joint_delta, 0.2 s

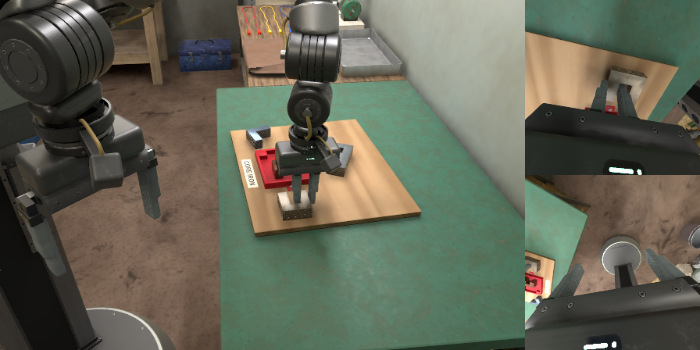R joints 138 -9 -131 103 -32 37 -157, 456 8 253, 0 0 -100, 0 -100 0, 110. L joints -59 135 17 117 -37 0 -70, 419 419 42, 0 0 -100, -61 -79 0, 18. Torso joints 735. Base. Camera 839 -145 599, -56 59 -58, 73 68 -1

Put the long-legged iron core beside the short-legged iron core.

R501501501502500499501500 L523498498511489509514482 B500500500
